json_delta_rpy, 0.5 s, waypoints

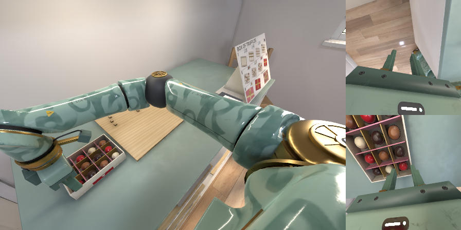R 501 18 851, 0 0 -100, -100 -8 0, 38. L 550 311 888, 0 -1 -100, -45 -89 1, 38. Base. Head -46 42. Camera 188 -61 1239, 51 -54 -67, -72 -69 0

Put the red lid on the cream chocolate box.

{"right": {"position": {"x": 21.9, "y": -16.1, "z": 34.3}, "rotation": {"roll": 0.2, "pitch": 2.3, "yaw": -17.2}}, "left": {"position": {"x": 0.0, "y": 0.1, "z": 0.0}}, "head": {"pan": 0.1, "tilt": 0.0}}
